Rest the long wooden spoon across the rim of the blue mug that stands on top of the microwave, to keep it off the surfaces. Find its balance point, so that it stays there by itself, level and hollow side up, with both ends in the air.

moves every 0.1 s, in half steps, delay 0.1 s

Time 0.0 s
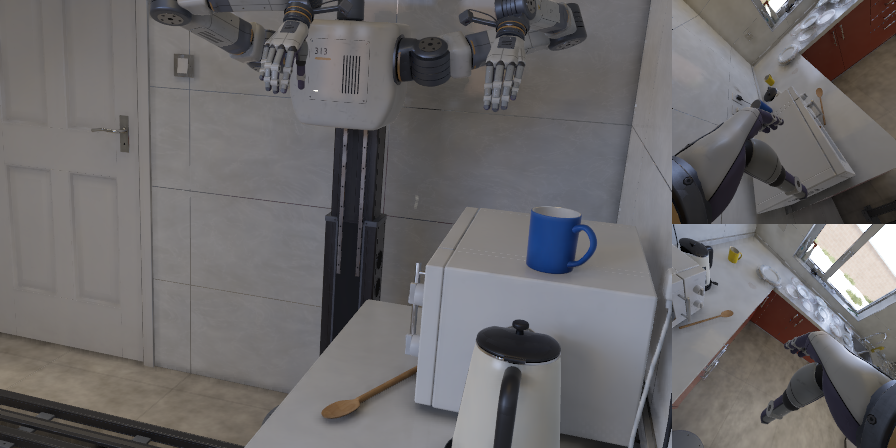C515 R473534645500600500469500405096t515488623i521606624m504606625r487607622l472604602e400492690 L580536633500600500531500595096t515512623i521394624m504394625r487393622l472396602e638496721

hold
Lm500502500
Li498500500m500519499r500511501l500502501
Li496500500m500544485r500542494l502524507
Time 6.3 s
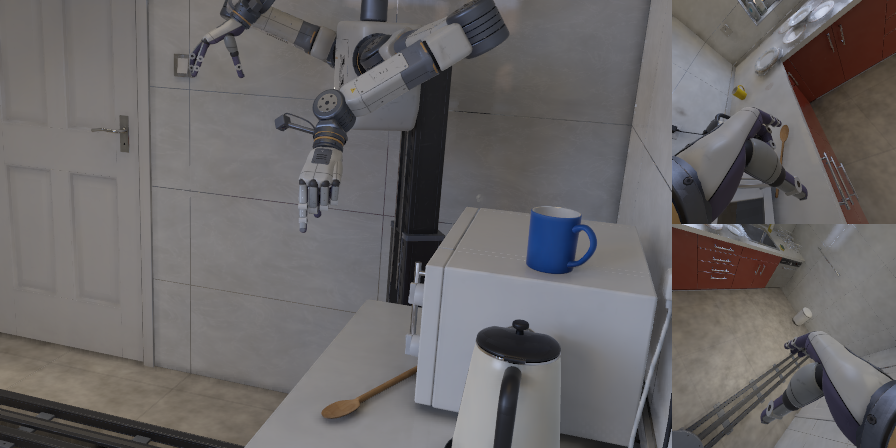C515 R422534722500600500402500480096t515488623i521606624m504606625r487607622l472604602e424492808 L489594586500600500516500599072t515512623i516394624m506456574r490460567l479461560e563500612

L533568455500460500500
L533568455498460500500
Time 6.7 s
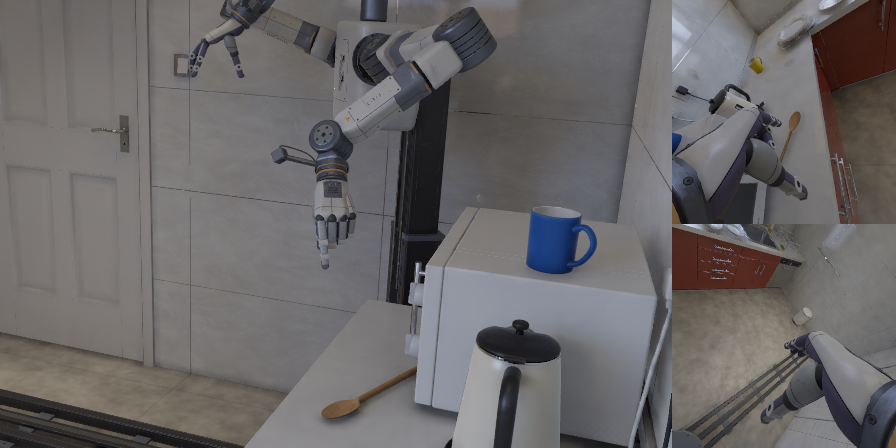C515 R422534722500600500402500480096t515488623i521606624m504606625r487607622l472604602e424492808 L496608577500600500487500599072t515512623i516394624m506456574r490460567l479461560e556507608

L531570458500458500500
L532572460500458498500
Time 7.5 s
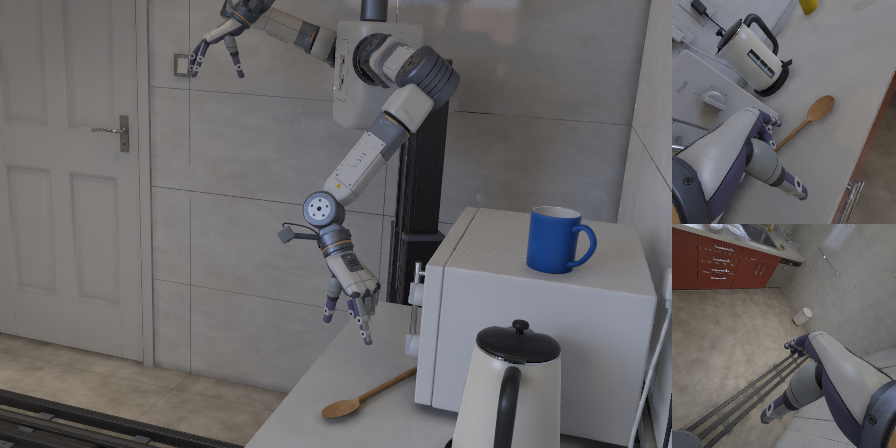C515 R422534722500600500402500480096t515488623i521606624m504606625r487607622l472604602e424492808 L508638560500600501435499576072t515512623i516394624m506456574r490460567l479461560e539526602

L523568474500482498500
L516548482498492500500
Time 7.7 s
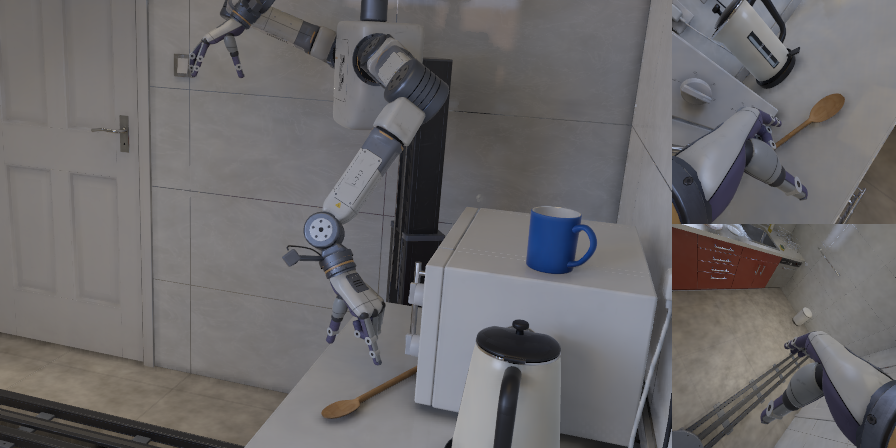C515 R422534722500600500402500480096t515488623i521606624m504606625r487607622l472604602e424492808 L512647557500600501427499568072t515512623i516394624m506456574r490460567l479461560e534533602

L510524489
hold
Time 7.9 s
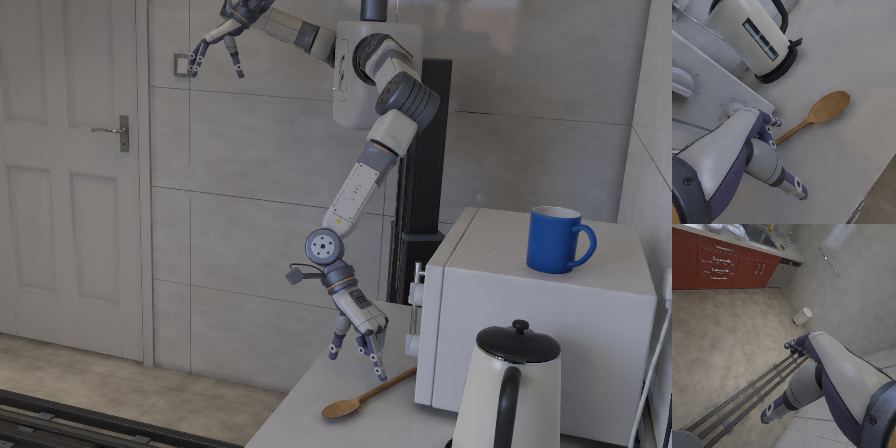C515 R422534722500600500402500480096t515488623i521606624m504606625r487607622l472604602e424492808 L513651555500600501425500566072t515512623i516394624m506456574r490460567l479461560e531537603

hold
hold
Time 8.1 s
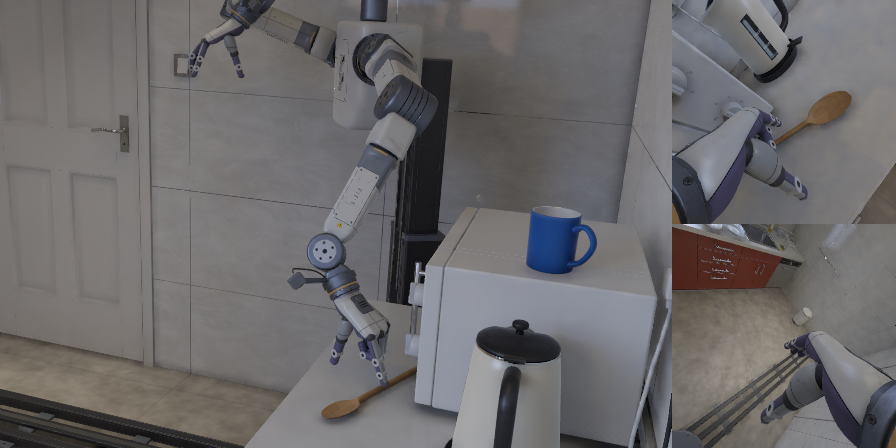C515 R422534722500600500402500480096t515488623i521606624m504606625r487607622l472604602e424492808 L514653554500600500424500565072t515512623i516394624m506456574r490460567l479461560e531538603

hold
L500502498
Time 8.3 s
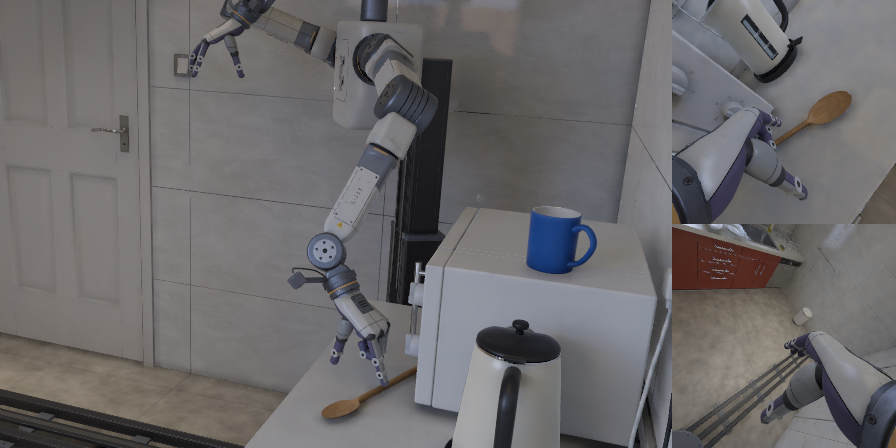C515 R422534722500600500402500480096t515488623i521606624m504606625r487607622l472604602e424492808 L514653554500600500424500565072t515512623i516394624m506456574r490460567l479461560e531538603

L499506496
L499510496
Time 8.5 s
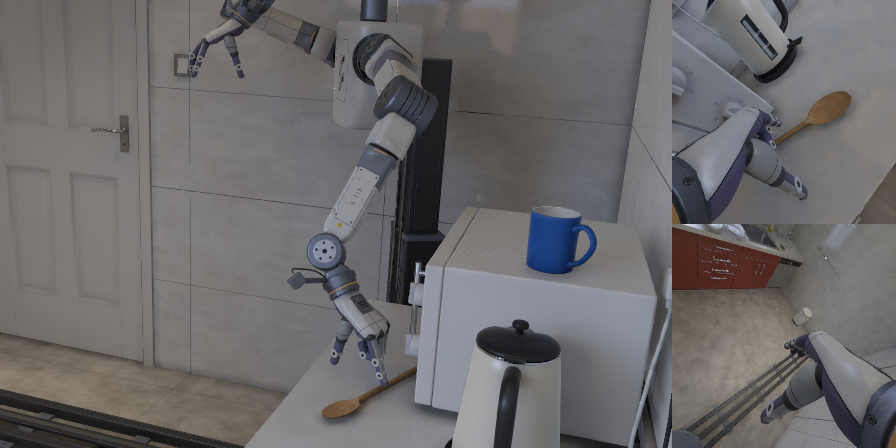C515 R422534722500600500402500480096t515488623i521606624m504606625r487607622l472604602e424492808 L514653554500600500424500565072t515512623i516394624m506456574r490460567l479461560e531538603

L499510496
L499512496e486508501
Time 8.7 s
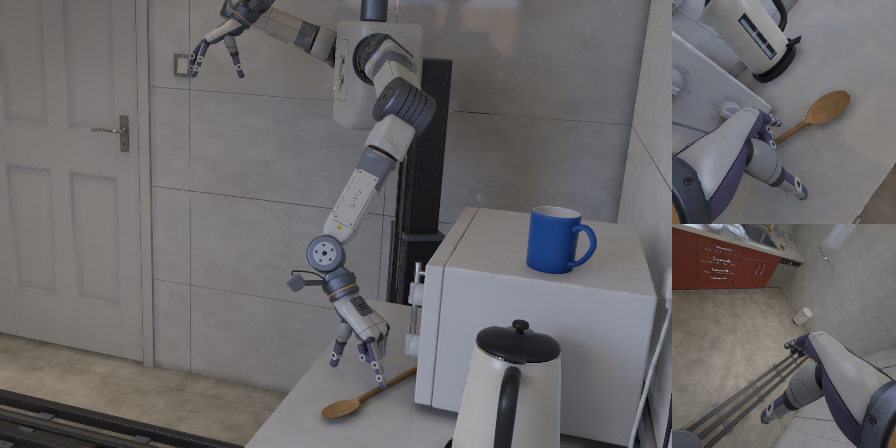C515 R422534722500600500402500480096t515488623i521606624m504606625r487607622l472604602e424492808 L514655554500600500424500565072t515512623i516394624m506456574r490460567l479461560e530539603

L499512496
L497510495
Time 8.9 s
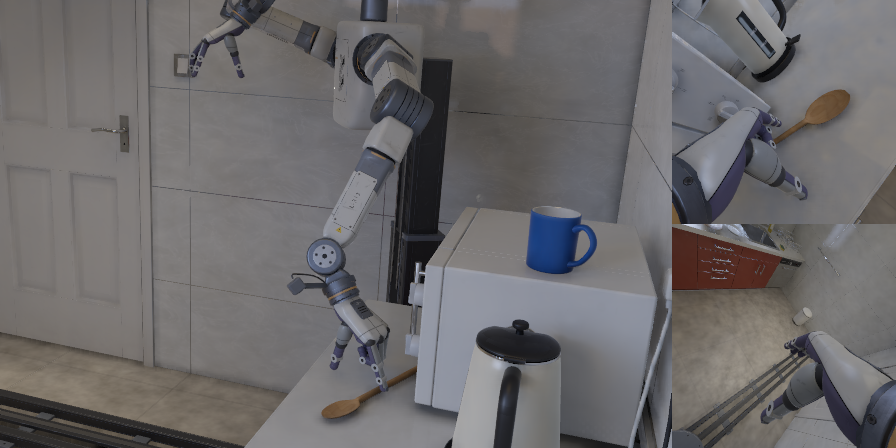C515 R422534722500600500402500480096t515488623i521606624m504606625r487607622l472604602e424492808 L514656553500600500424500565072t515512623i516394624m506456574r490460567l479461560e529540603

L499510496501500498500
L500510498
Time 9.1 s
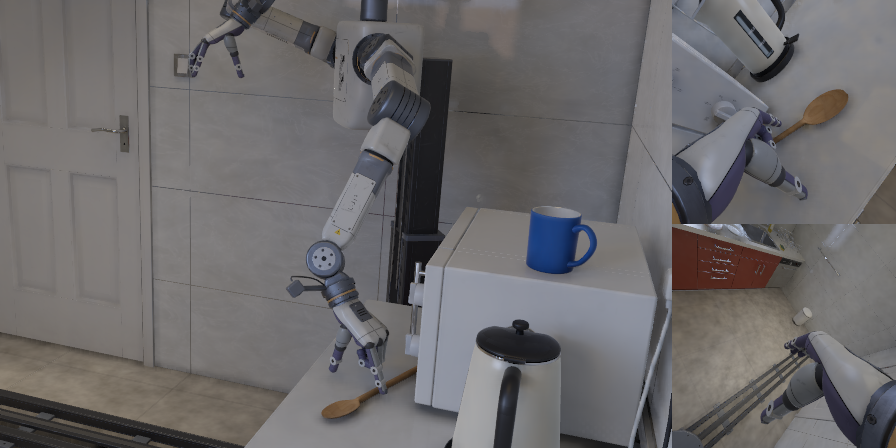C515 R422534722500600500402500480096t515488623i521606624m504606625r487607622l472604602e424492808 L513657553500600500424500565072t515512623i516394624m506456574r490460567l479461560e528541603

L500510500
L501510498
